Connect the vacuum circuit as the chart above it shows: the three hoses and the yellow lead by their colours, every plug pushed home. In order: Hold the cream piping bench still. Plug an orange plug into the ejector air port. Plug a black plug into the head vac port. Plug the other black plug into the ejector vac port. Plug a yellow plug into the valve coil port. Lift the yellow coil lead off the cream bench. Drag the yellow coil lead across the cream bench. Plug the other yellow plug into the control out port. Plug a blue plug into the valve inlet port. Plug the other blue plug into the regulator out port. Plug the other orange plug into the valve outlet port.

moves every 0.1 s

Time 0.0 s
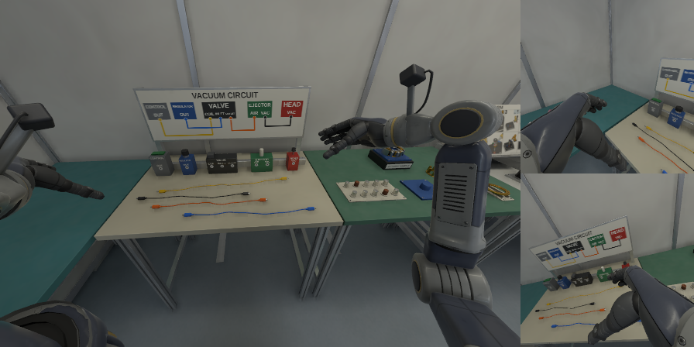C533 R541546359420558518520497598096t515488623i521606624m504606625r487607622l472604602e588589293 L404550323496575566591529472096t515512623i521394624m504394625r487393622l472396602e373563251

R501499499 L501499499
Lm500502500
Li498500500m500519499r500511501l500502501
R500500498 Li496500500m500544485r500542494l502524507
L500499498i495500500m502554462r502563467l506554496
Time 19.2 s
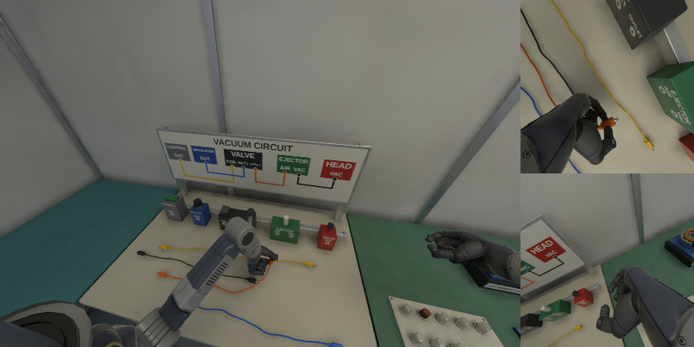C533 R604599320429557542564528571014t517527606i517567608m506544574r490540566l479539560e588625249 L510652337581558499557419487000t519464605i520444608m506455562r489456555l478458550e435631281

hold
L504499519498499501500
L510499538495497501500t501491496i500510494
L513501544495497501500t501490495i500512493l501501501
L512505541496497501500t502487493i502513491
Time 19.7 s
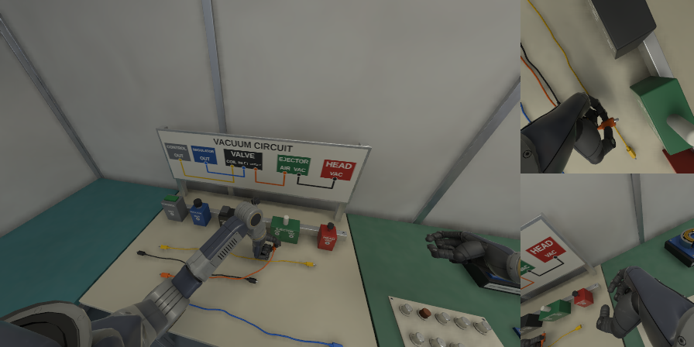C533 R604599320429557542564528571014t517527606i517567608m506544574r490540566l479539560e588625249 L514652352580560498559420494000t518464606i522444608m506455562r489456556l478458551e438625295

L508510532497498500500t502485492i502515490e509483526
L504514521t503483490i500517488e505489515
L501510510t504481489i503519487
Lt504479487i504520485
hold
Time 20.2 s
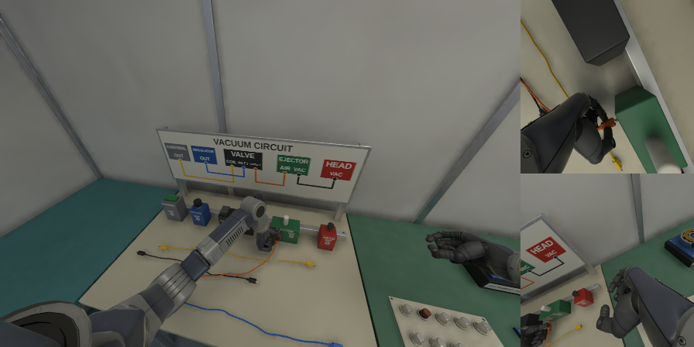C533 R604599320429557542564528571014t517527606i517567608m506544574r490540566l479539560e588625249 L516657360580559498559420497000t518464606i519444608m506455562r489456556l478459551e441620303

hold
L498500500
L498501501
L498501502
L498500502
L499499502
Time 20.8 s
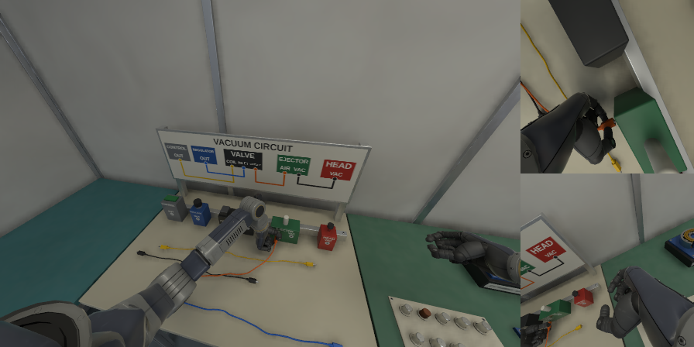C533 R604599320429557542564528571014t517527606i517567608m506544574r490540566l479539560e588625249 L516658362580559498559420497001t518465606i518443608m506455562r489456556l478459551e441620303

L500499503
L501499504
L501498504
hold
hold
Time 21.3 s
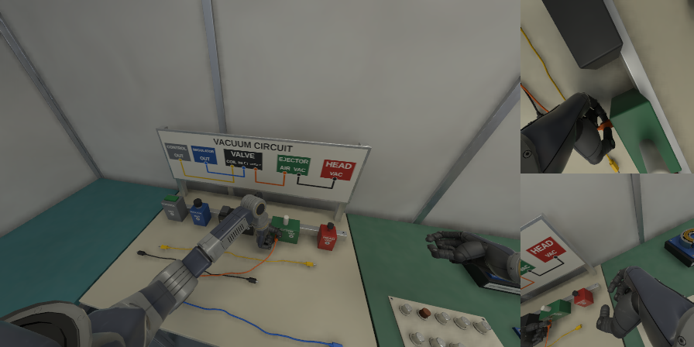C533 R604599320429557542564528571014t517527606i517567608m506544574r490540566l479539560e588625249 L516657363580559498559420497001t517465606i518443608m506455562r489456556l478459551e442618305

hold
L501498505
L502497507
L502496509
L502497510
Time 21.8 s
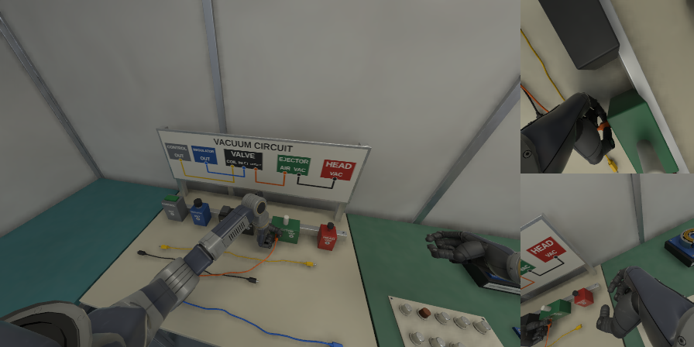C533 R604599320429557542564528571014t517527606i517567608m506544574r490540566l479539560e588625250 L517657365580560498560420497001t516464606i518443608m506455562r489456556l478459551e443617306

L502497510
L502497506501500500500
hold
Lt507480489i505522484
hold
L500497503
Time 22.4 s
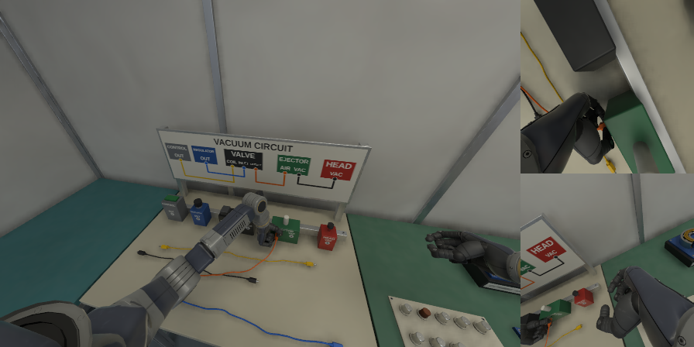C533 R604599320429557542564528571014t517527606i517567608m506544574r490540566l479539560e588625250 L517657366580560498560420498000t516464605i518443608m506455562r489456556l478459551e444617307

L500498501
L499499499
L498499497
hold
hold
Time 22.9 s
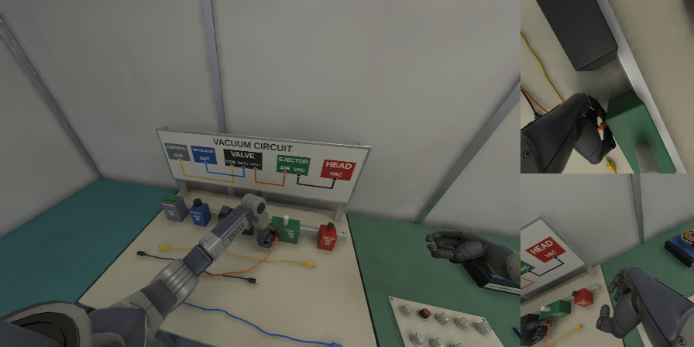C533 R604599320429557541564528571014t517527606i517567608m506544574r490540566l479539560e588625249 L517657365580559499559420497001t517465606i519443608m506455562r489456556l478459551e442618305

hold
hold
Lt504484492i504517489
L498499498t501494498i501507497
Lt500501500i500499500
L497498498t500502500i500498500
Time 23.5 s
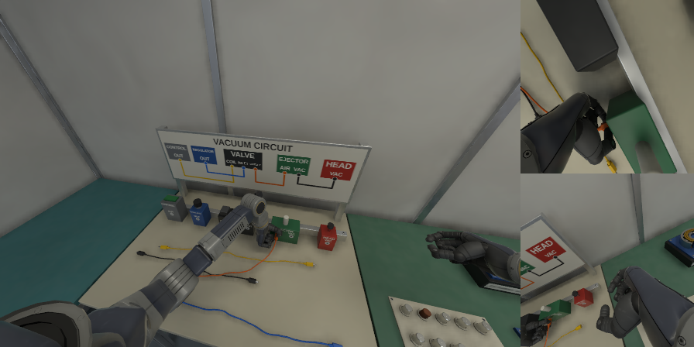C533 R604599320429557542564528571014t517527606i517567608m506544574r490540566l479539560e588625249 L516657365580560499559420497003t517466607i518442609m506455562r489456556l478459551e442618305

L493495496t500503500i500497499
L488492494t500504500i500497499
L485490493t499507500i499491499m500501505r500502504l500500503
L483489491501500500500t500504500m500502507r500501504l500501503
L481486481505503500500i499495500m500501508r500501504l501502506
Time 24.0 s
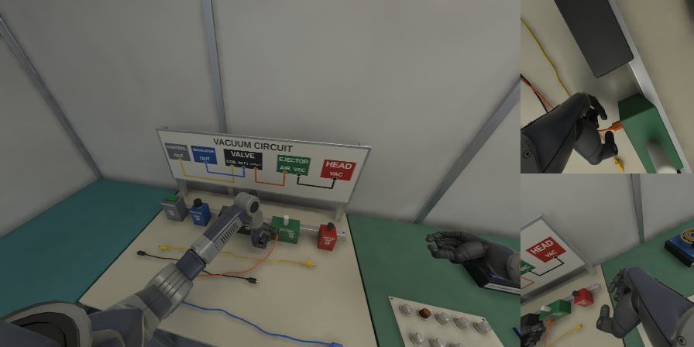C533 R604599320429557542564528571014t517527606i517567608m506544574r490540566l479539560e588625249 L510653362580560499559420496014t517473607i517433608m506456567r490458559l478459553e438620302

L478482472510507500500m500500506r500500503e480515473
L473479468513508500500i500501500m500500504r501503504l500500503e479516467
L468476470515509500500m500500503r500502504l500500502
L463471478516510500500r500501503
L458468487517511501500
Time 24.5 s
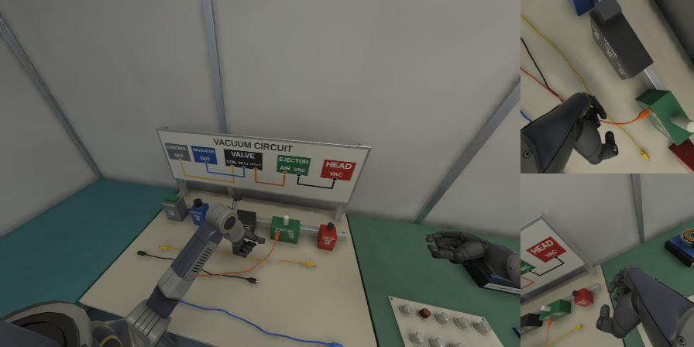C533 R604599320429557542564528571014t517527606i517567608m506544574r490540566l479539560e588625249 L495640348580559502557424468014t517473607i517432608m506457574r490460565l478461559e429629283

L453466498517512501500r500500501l501500501
L450465507517512501500e481498488
L449465510517511500500e479495492
L449464510517511500500e479494494
L450464510518511500500e479492496
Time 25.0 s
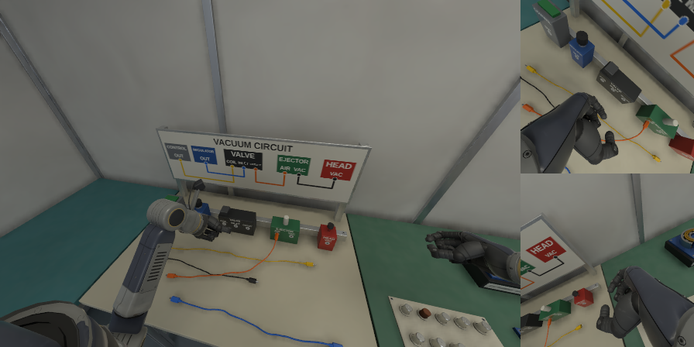C533 R604599320429557541564528571014t517527606i517567608m506544574r490540566l479539560e588625249 L468621351580559504547441434014t517473607i517433608m506457574r490460566l479461559e419628276

L450464510518511500500
L450465510517510500500
L451466510517510501500
L458470509515509500500
L467476506512507500500
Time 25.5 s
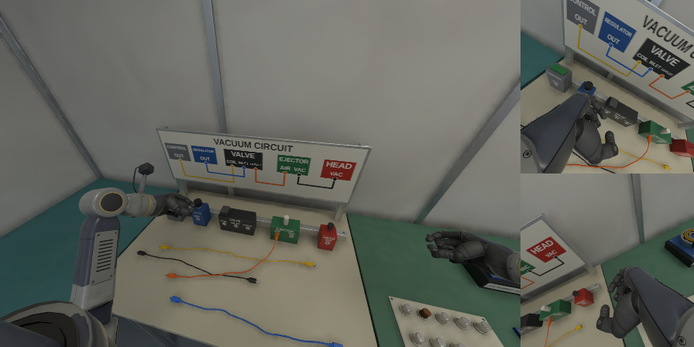C533 R604599320429557542564528571014t517527606i517567608m506544574r490540566l479539560e588625249 L442603357581558507532466411014t517473607i517433608m506457574r490460566l479461559e408622276

L482487503507504500500
L494495500
hold
hold
hold
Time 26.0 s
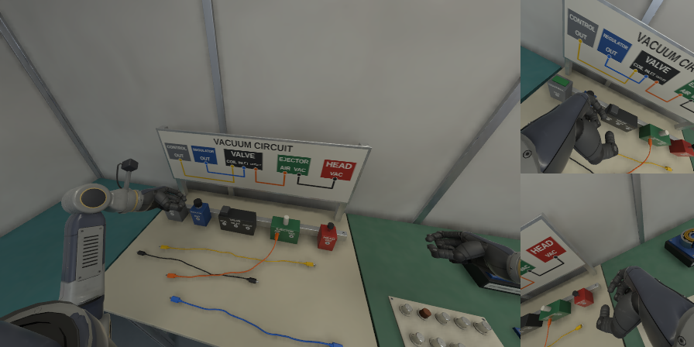C533 R604599320429557542564528571014t517527606i517567608m506544574r490540566l479539560e588625249 L437599358582557508528472408014t517473607i517433608m506457574r490460566l479461559e406621276

hold
L501500499
hold
L501500499
hold
hold
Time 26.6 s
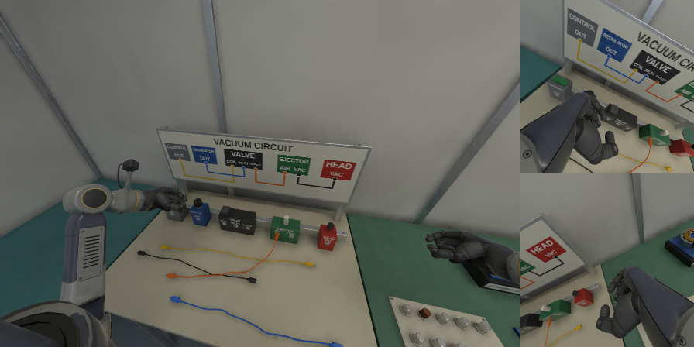C533 R604599320429557542564528571014t517527606i517567608m506544574r490540566l479539560e588625249 L437599358582557508529472408014t517473607i517433608m506457574r490460566l479461559e406621276

Le496498497
Le487493492
Le479488487
Le476484485
Le476482485
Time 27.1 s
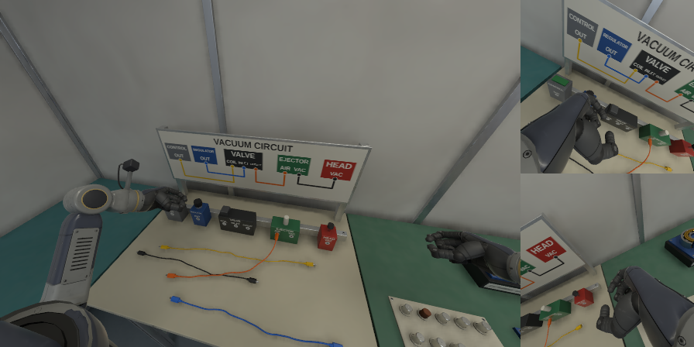C533 R604599320429557541564528571014t517527606i517567608m506544574r490540566l479539560e588625249 L438600358582557508528472408014t517473607i517433608m506457574r490460566l479461559e399616271

Le476480485
Le476477485
Le477475486
Le478472487
Le484478490
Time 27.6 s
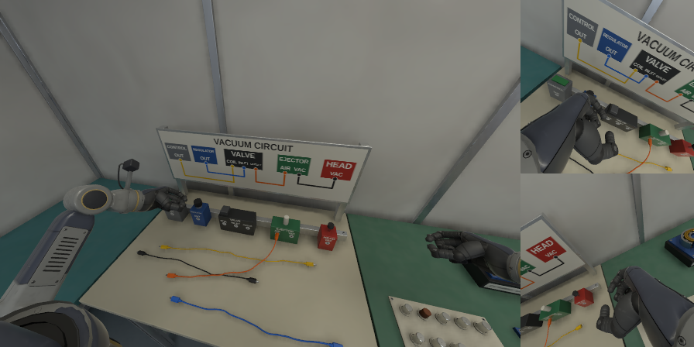C533 R604599320429557541564528571014t517527606i517567608m506544574r490540566l479539560e588625249 L437599358582557508529472408014t517473607i517433608m506457574r490460566l479461559e386603263

hold
hold
hold
L516514490502505507500
L532528481504510513500e505508495
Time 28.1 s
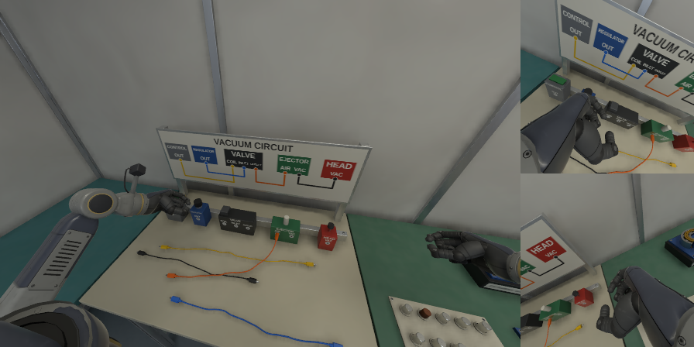C533 R604599320429557541564528571014t517527606i517567608m506544574r490540566l479539560e588625249 L442604355578563505526475406014t517473607i517433608m506457574r490460566l479461559e385602261

L541535476505512517500e506509495
L544539474506513519500e507509499
L546541474506514519500e507510503
L546541474505514519500e508510510
L546541473505514519500e510511516
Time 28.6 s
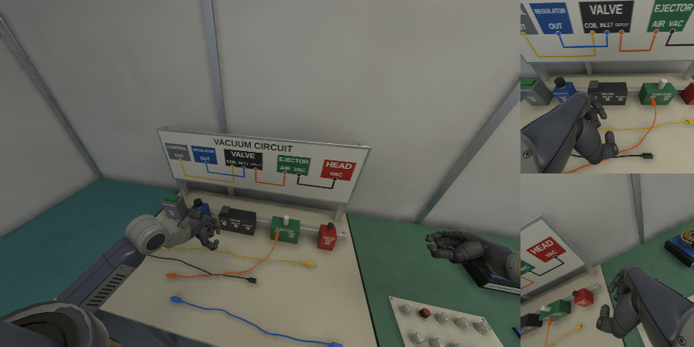C533 R604599320429557542564528571014t517527606i517567608m506544574r490540566l479539560e588625249 L466627341551586496506491401014t517473607i517433608m506457574r490460566l479461559e389607262

L546542473506514519500e513512521
L544544475506514520500
L539545477506514520500
L527544484505512517500
L514539491504510513500
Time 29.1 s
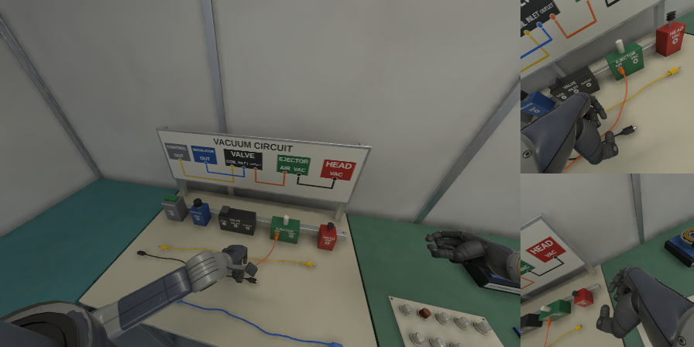C533 R604599320429557541564528571014t517527606i517567608m506544574r490540566l479539560e588625249 L484652330518598496482499402014t517473607i517433608m506457574r490460566l479461559e397615274

L505523496503506508500
hold
L499500499
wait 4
L499499500
hold
hold
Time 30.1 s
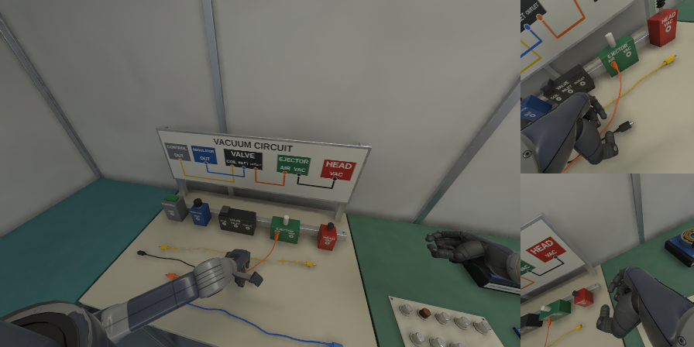C533 R604599320429557542564528571014t517527606i517567608m506544574r490540566l479539560e588625249 L485656329513599497479500402014t517473607i517433608m506457574r490460566l479461559e399615275

hold
L507513498
L514527497500501500500
L512529497
L505524498
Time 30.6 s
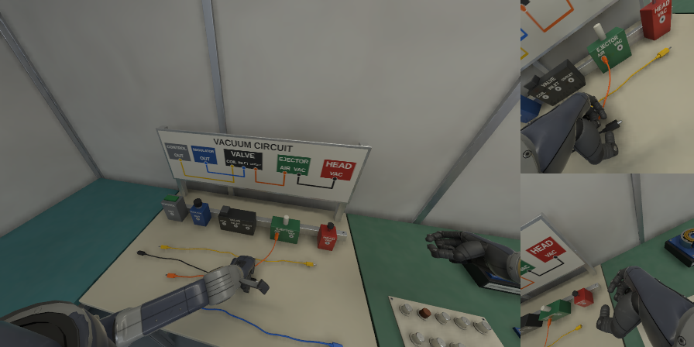C533 R604599320429557541564528571014t517527606i517567608m506544574r490540566l479539560e588625249 L489666329513599497478500402014t517473607i517433608m506457574r490460566l479461559e402619275

L501514499500500499500
hold
hold
hold
Lt500495500i501505500
hold
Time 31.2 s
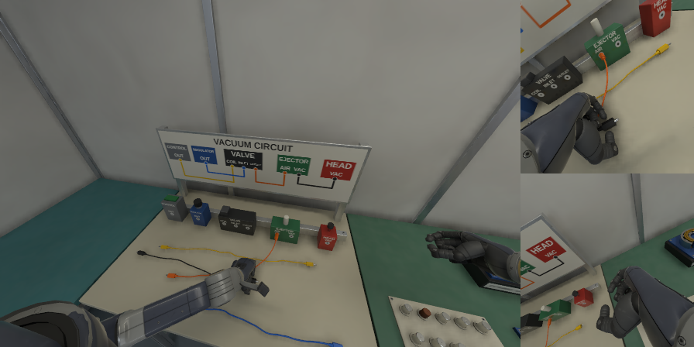C533 R604599320429557542564528571014t517527606i517567608m506544574r490540566l479539560e588625249 L489669329514599497478500402013t517472607i517434608m506457574r490460566l479461559e403619274

Li500506500
Li500506500
Lt500499500i500506500
Lt500498500i501506500
Lt500500499i500501499
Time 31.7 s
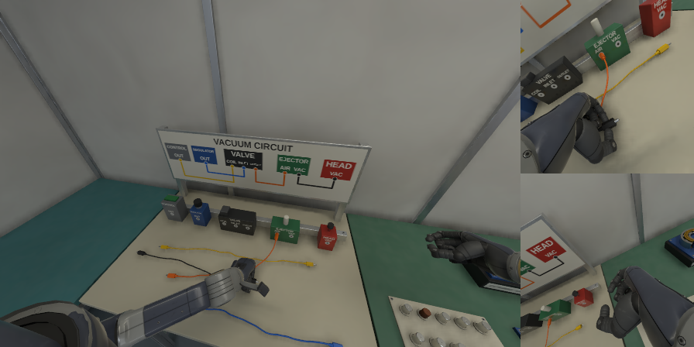C533 R604599320429557542564528571014t517527606i517567608m506544574r490540566l479539560e588625249 L489669329514599497478500402004t517468607i518442609m506457574r490460566l479461559e403619274

Lt501492496i502509495m500500499r500500499l500500499
Lt502483491i503517489m500500497r500500497l500500497
Lt503478487i505521485
Li504520486m500500497r500500497l501500497
Lm500500497r500500497
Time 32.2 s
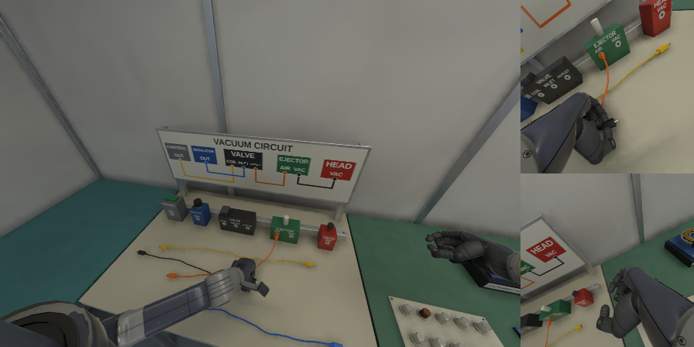C533 R604599320429557542564528571014t517527606i517567608m506544574r490540566l479539560e588625249 L489669329514599497478500402000t517465605i519444607m506456571r490460563l479461556e403619274

Lm500500497l501499498
Lt503480488i505521486m500500497r500500497l500500498
hold
Lt503479488m500500497r500499497l500500498
hold
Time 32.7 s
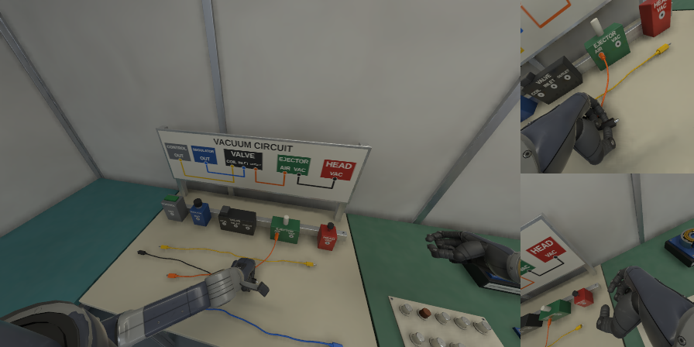C533 R604599320429557542564528571014t517527606i517567608m506544574r490540566l479539560e588625249 L489669329514599497478500402000t517465605i518443608m506456567r490460559l479460553e403619274

Lt503479487i505522484m500500497r500499498l500499498
L500495499499499500500
L502481499497495498500
L508469500495491496500m500499499r500499499l500499499e514508506
L519468500491485494500e533519508
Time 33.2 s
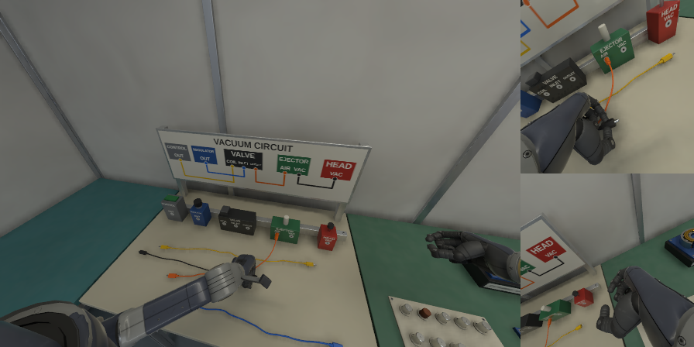C533 R604599320429557542564528571014t517527606i517567608m506544574r490540566l479539560e588625249 L491661329517598494485496401000t517465605i519443608m506456563r490459557l478459551e406621275

L529473500488480492500e549526509
L533480498487478491500r499498499e552522512
L534485497487478491500e543509523
L536488498487477491500e536499531
L538491499487476491500e535495531
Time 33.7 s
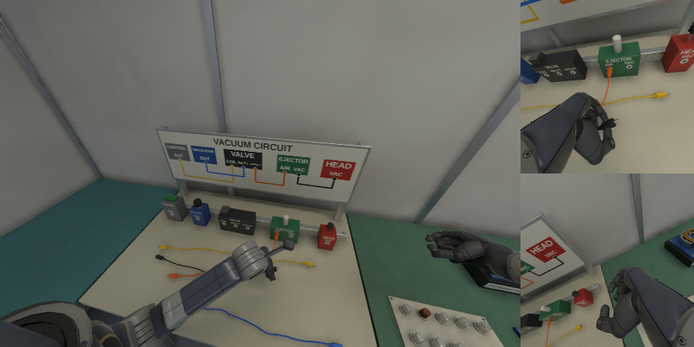C533 R604599320429557542564528571014t517527606i517567608m506544574r490540566l479539560e588625249 L509650328538591482523471407000t517465605i519443608m506455563r490457556l478458551e429629285

L539494498486476490500e534494526
L540496497486477489500e533494520
L541499497487477490500e532494516
L540501497487476490500e531494512
L540502497486476490500e530495508
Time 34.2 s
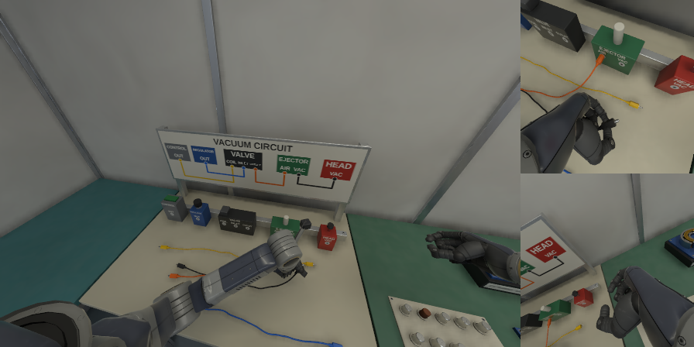C533 R604599320429557542564528571014t517527606i517567608m506544574r490540566l479539560e588625249 L533649327562577482552443436000t517465605i519443608m506455563r490457556l478458551e448625295

L540503497486476490500e529495506
L540505496486476490500e527495503
L539505496487477490500e526495501
L534504497489480491500e522496500
L526504497491484493500
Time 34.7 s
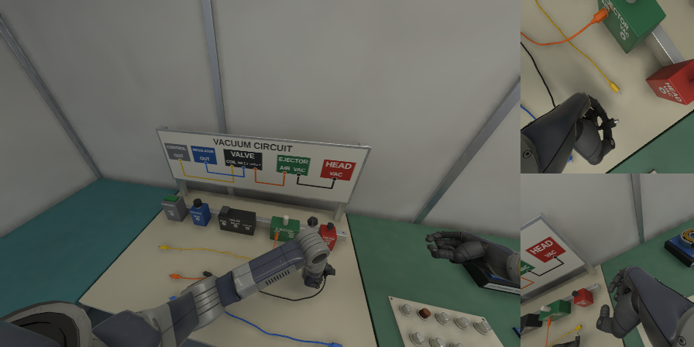C533 R604599320429557542564528571014t517527606i517567608m506544574r490540566l479539560e588625249 L556651325579561495559422479000t517465605i519443608m506455563r490457556l478458551e462623297

L513501499495491496500
L503500499
hold
hold
hold
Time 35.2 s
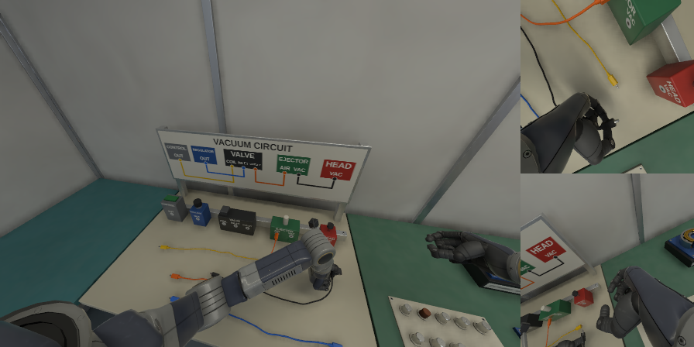C533 R604599320429557542564528571014t517527606i517567608m506544574r490540566l479539560e588625249 L560651325581558499558419487000t517465605i519443608m506455563r490457556l478458551e465622297

hold
L504499519498498500500
L508499539496496500500
L510501546495495501500
L509505543495496501500
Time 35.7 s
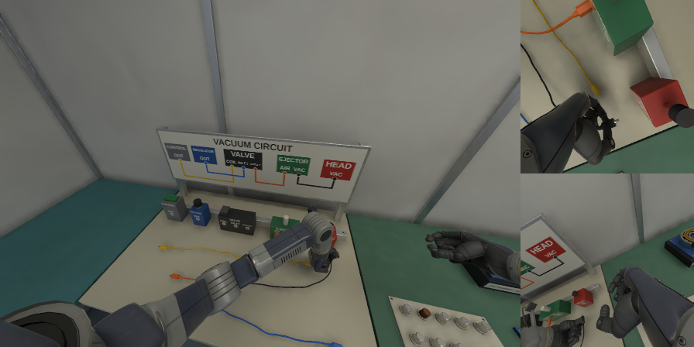C533 R604599320429557542564528571014t517527606i517567608m506544574r490540566l479539560e588625249 L564652341581559500559419495000t517465605i519443608m506455563r490457556l478458551e471616302

L506510533497497500500
L503514522
L501510511
hold
hold
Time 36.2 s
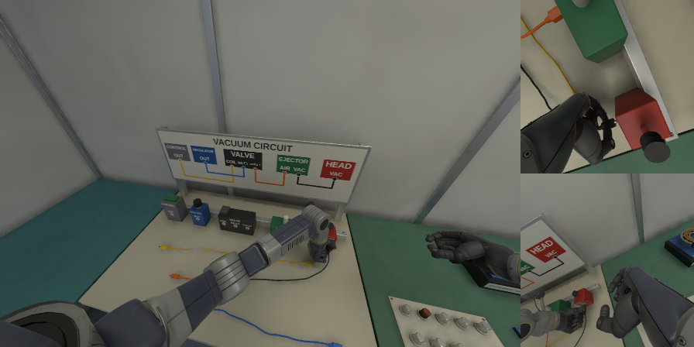C533 R604599320429557542564528571014t517527606i517567608m506544574r490540566l479539560e588625249 L566657350581559500559419498000t517465605i519443608m506455563r490457556l478458551e476610305

hold
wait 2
L499500500
L499500501
L500499502
L500499504
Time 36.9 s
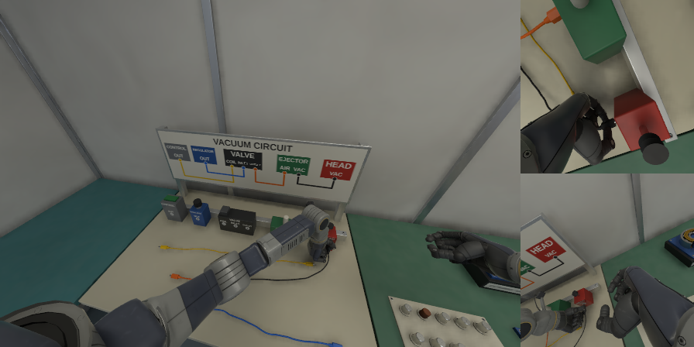C533 R604599320429557542564528571014t517527606i517567608m506544574r490540566l479539560e588625249 L566657351581559500559419498000t517465605i519443608m506455563r490457556l478458551e477609306

L500498504
L501497504
L500497504
hold
hold
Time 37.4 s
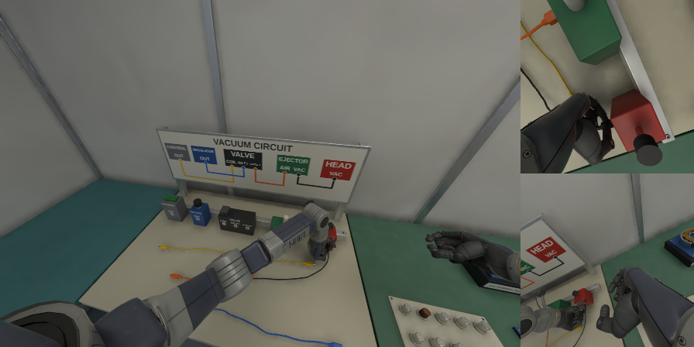C533 R604599320429557542564528571014t517527606i517567608m506544574r490540566l479539560e588625250 L566657352581559500559419498000t516465605i519443608m506455563r490457556l478458551e478608306

hold
L501497505
L502496508
L503495510
L503495511
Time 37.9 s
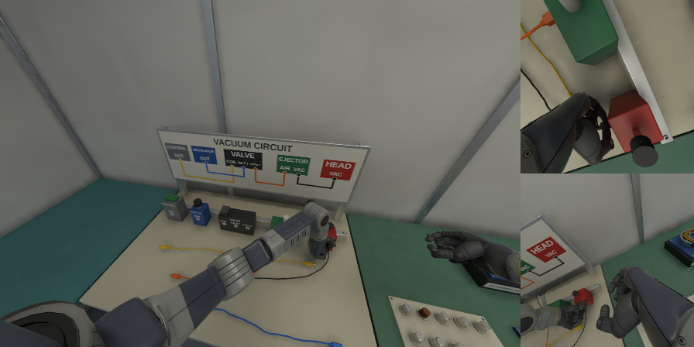C533 R604599320429557542564528571014t517527606i517567608m506544574r490540566l479539560e588625250 L567657354580559500559420498000t514464605i518443609m506455563r490457556l478458551e479607307

L502495510
Lt506481489
hold
hold
L500497503
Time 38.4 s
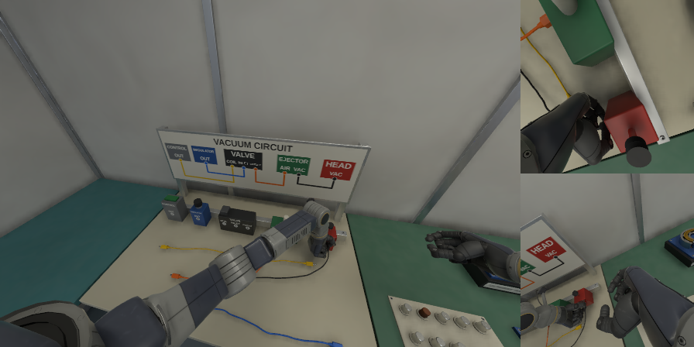C533 R604599320429557542564528571014t517527606i517567608m506544574r490540566l479539560e588625250 L567657355581559500559419498000t514464604i518443609m506455563r490457556l478458551e480606308

L499497500
L498498498e496500503
L498499497
L498499497
hold
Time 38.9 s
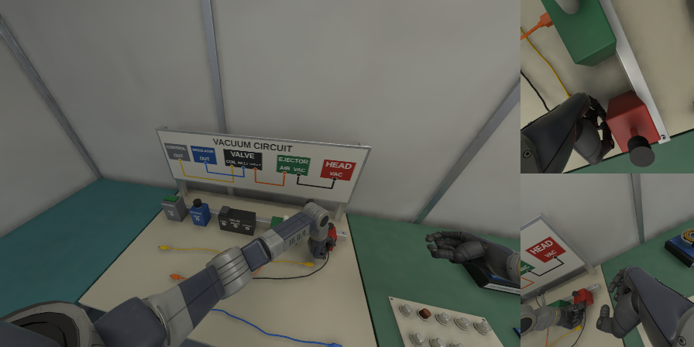C533 R604599320429557541564528571014t517527606i517567608m506544574r490540566l479539560e587625249 L566657353581559500559419498000t516464605i519443609m506455563r490457556l478458551e478607307

hold
Lt503489495i503513492
L497498498t499500500i500501500
Lt500501500i500499500
L496498497t500503499i500498499
L492495495t500504499i500498499
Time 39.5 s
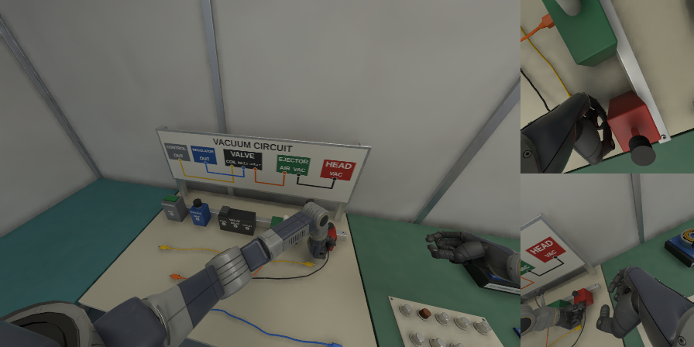C533 R604599320429557542564528571014t517527606i517567608m506544574r490540566l479539560e587625249 L566657353581559500559419498004t516466605i518440610m506455563r490457556l478458551e477607307

L488492494t500508501i500492498m500501503r500501502l500501501
L485490493i499490498m500500506r501504503l501503503
R495500500500499499500 L483489491t501504501i499494499m500500506r500501505l501502505
R477506501500496494500 L477487483503502500500m500500506r500501504
R457512503499492489500 L471484476507505500500i500501500m500501505r500499505l500500502
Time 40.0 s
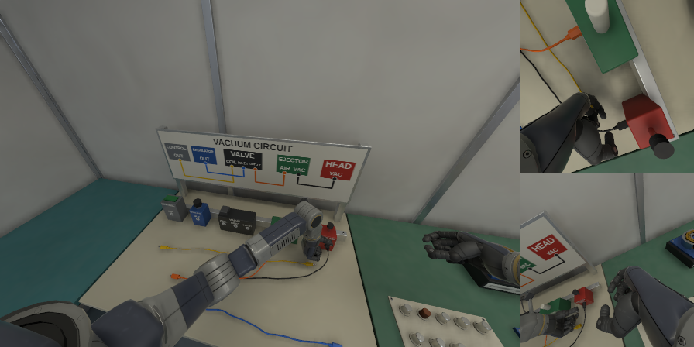C533 R600601320430560539563526573014t517527606i517567608m506544574r490540566l479539560e585626249 L557651348581559501559419496016t516474606i517431608m506456570r490459561l479461555e468614305

R443516504498489486500 L466481473509506500500l500499503
R437518504498488485500 L462480473510507501500m500500502r500500503
R436519505499488485500 L457479479511507501500l500500502
R436519505499487484500 L452477487512508500500m500500501r500500502l500500501e466516481
R436519505498487484500 L447476497512508500500r500501501e466512482
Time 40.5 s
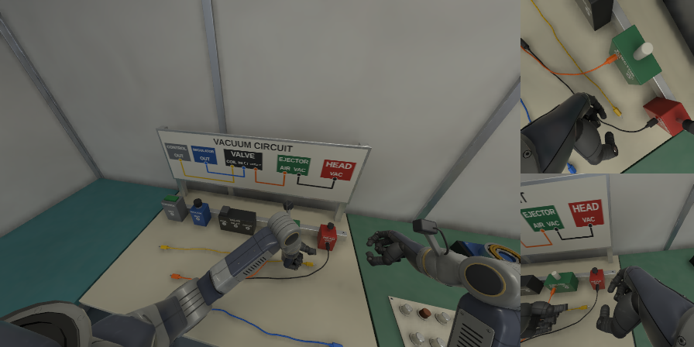C533 R568612323443579523551512585014t517527606i517567608m506544574r490540566l479539560e572633246 L535640337581559502557423472015t517474606i517432608m506457574r490459565l478460558e450626295

R435519505498488485500 L444476505512508501500r500501501l501500501e469510482
R435519504499489486500 L443476510513508501500e473508481
R436520504499489487500 L442476512513508501500e475507481
R437520504499491489500 L442476512513508501500l500501501e478505481
R437520504499492490500 L442477513512508501500e480503483
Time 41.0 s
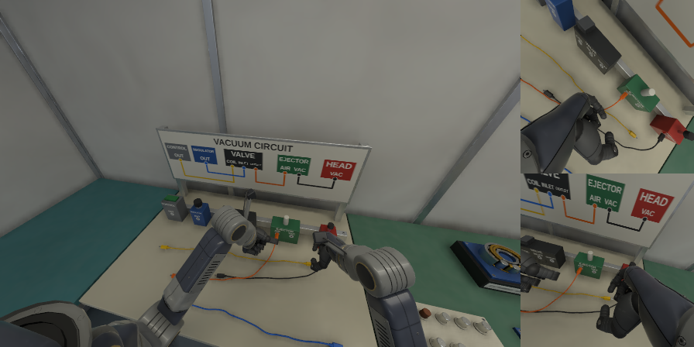C533 R533623326462592510534504594014t517527606i517567608m506544574r490540566l479539560e566634248 L504627342581559505552433447015t517474606i517432608m506457574r490460566l479461559e436630284

R437520504499493491500 L443477513512508501500e482502486
R437521504499494492500 L443476512513508501500e483500488
R437520503500495494500 L443476512513508501500e482498491
R437520503500495494500 L443476512513508501500
R438521503500495494500 L443476511512508500500
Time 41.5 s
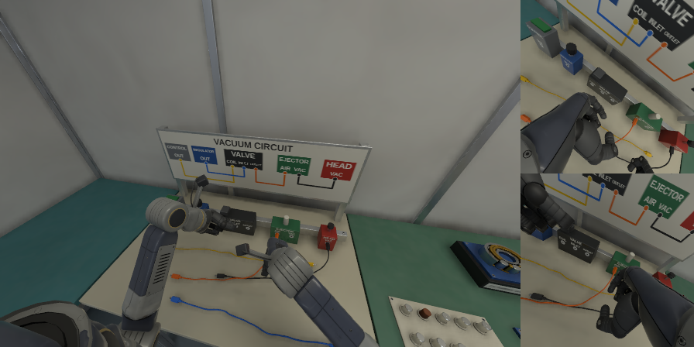C533 R499635328476597505523501597014t517527606i517567608m506544574r490540566l479539560e560629265 L473614349581559506543449425015t517474606i517432608m506457574r490460566l478461560e426630278

R438521504500495495500e474483535 L443476512512508500500
R440524504499495495500 L444476512513508501500
R445527503499496495500 L446477511512507501500
R462533501500497497500 L453479509511506501500
R482534500500498499500 L463483506509505500500e482489502
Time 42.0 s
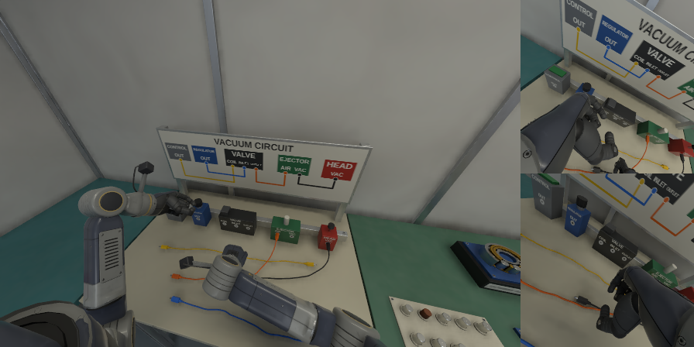C533 R469650330486599502515500599014t517527606i517567608m506544574r490540566l479539560e545622278 L443602356581558508531468411015t517474606i517432608m506457574r490460566l478461560e416625279

R496522499 L481490503505503500500
R501507499
L502499499
hold
hold
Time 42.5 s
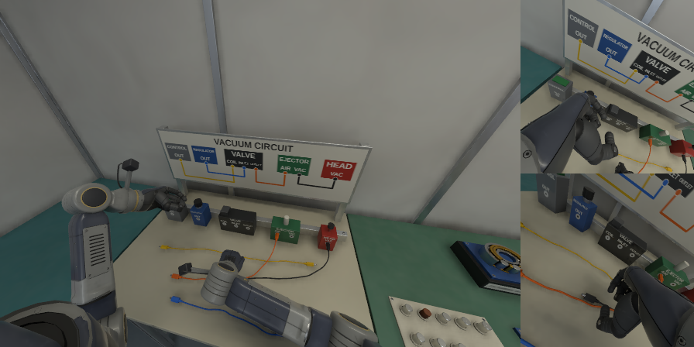C533 R467656330486599502514500599014t517527606i517567608m506544574r490540566l479539560e544622277 L438599357581558508529472408015t517474606i517432608m506457574r490460566l478461560e412623280

hold
hold
hold
R502499500 L503500498
hold
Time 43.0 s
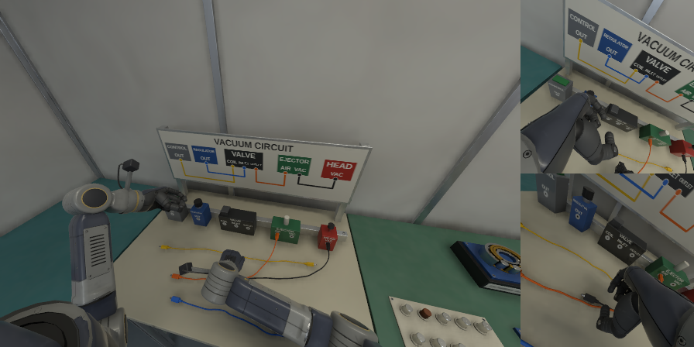C533 R468656331486599502514500599014t517527606i517567608m506544574r490540566l479539560e544622277 L438599357581557508529472408015t517474606i517432608m506457574r490460566l478461560e412623279

hold
hold
R484504501500497500500t501508500i501495500
R468510504500494500500t501510500
R468516504501495500500t500505500i500495500 L500499499
